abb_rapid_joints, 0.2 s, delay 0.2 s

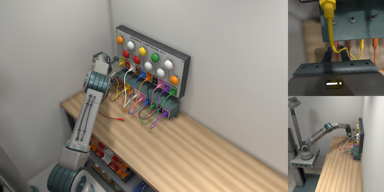R joints -25 53 31 64 -45 58 62, 636 419 47, 35 0 -94, 2 -100 0, 27. Torso joints 454. Base. Camera -45 -487 960, 53 51 -68, 69 -72 1
MoveAbsJ [-24.7,53.4,30.5,64.5,-45.4,57.6,62.1], vmax, fine, tool0;
g_MoveTo 27.3;
Set_torso [453.6];
Set_base [0.0,0.0,0.0];

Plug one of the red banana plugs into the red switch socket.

MoveAbsJ [-22.9,45.8,35.1,63.0,-40.1,69.1,60.5], vmax, fine, tool0;
